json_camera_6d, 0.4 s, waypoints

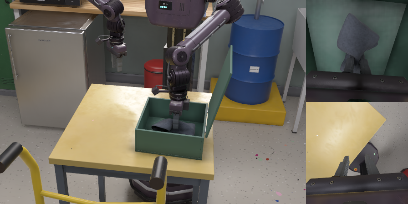R -171 -166 1786, -2 87 49, -56 -42 72, 39. L 91 88 1478, -2 87 49, 19 -48 86, 13. Base. Camera 862, 3 -87 -50
{"right": {"position": [-0.171, -0.166, 1.786], "rotation": [-0.830, 0.260, -0.494, -0.558, -0.420, 0.716], "gripper": 0.039}, "left": {"position": [0.091, 0.088, 1.478], "rotation": [-0.982, -0.110, 0.151, 0.185, -0.483, 0.856], "gripper": 0.013}, "base": [0.000, 0.000, 0.000]}

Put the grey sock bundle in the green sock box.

{"right": {"position": [-0.172, -0.166, 1.786], "rotation": [-0.830, 0.260, -0.494, -0.558, -0.420, 0.716], "gripper": 0.039}, "left": {"position": [0.090, 0.108, 1.490], "rotation": [-0.983, -0.110, 0.148, 0.183, -0.481, 0.858], "gripper": 0.007}, "base": [0.000, 0.000, 0.000]}
